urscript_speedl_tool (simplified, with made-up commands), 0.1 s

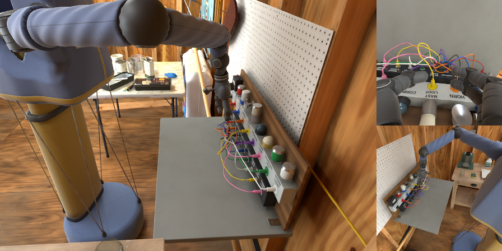R 178 578 983, 17 98 2, -12 0 99, 47, tips 0 -35 162, 15 35 166, -15 35 166. Base. Camera 837, 1 54 84, 100 -1 0

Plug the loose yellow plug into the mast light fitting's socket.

speedl(in_tool([0.105, 0.131, -0.195, 0.11, -0.94, 0.29]), a=5)
rq_move(133)
set_thumb([0.000, -0.011, 0.007])
set_index([0.000, 0.000, 0.000])
set_middle([0.000, 0.000, 0.000])
set_base([0.000, 0.000, 0.00])
